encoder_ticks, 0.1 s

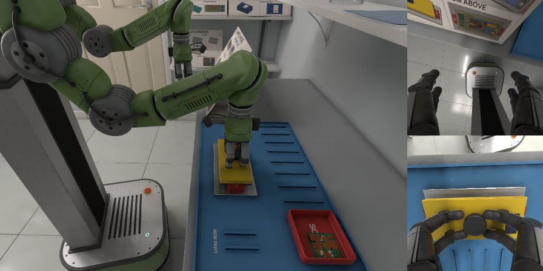R joints 9 -3 28 88 118 150 32, 464 -259 44, -1 0 -100, 22 97 0, 28, tips 18 -24 129, 18 20 127, -18 20 127, -18 -20 127. L joints -15 -43 78 81 112 158 -144, 372 122 125, 0 0 -100, 0 -100 0, 126, tips 18 74 147, 18 -74 147, -18 -74 147, -18 74 147. Torso joints 668. Base. Camera 288 -692 465, 16 79 -59, 98 -20 0
2153,2012,2372,3047,3394,3756,2410,28,18,-24,129,18,20,127,-18,20,127,-18,-20,127,1882,1559,2936,2972,3317,3841,411,126,18,74,147,18,-74,147,-18,-74,147,-18,74,147,668,0,0,2048

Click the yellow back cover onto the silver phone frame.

2153,2012,2371,3048,3395,3755,2411,27,18,-28,131,18,28,130,-18,28,130,-18,-28,130,1882,1558,2936,2973,3317,3842,411,126,18,74,147,18,-74,147,-18,-74,147,-18,74,147,668,0,0,2048
